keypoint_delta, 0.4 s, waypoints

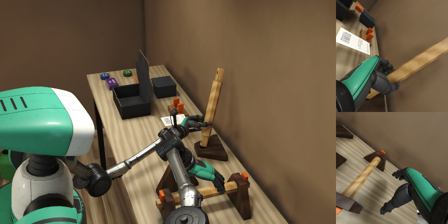R 102 819 912, 0 100 -1, 95 0 31, 96, tips 15 -12 123, 21 106 124, 4 106 125, -13 107 122, -28 104 102. L 169 885 1416, 98 7 20, 20 -14 -97, 32, tips 17 -22 124, 21 -69 125, 4 -69 125, -12 -68 122, -28 -65 109. Base. Camera 1022, 0 51 86, 100 0 0

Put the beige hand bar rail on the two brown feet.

R500500500 L486521481497477514503464487t499469489i500518494m500507498r500503498l500501500 B500500500
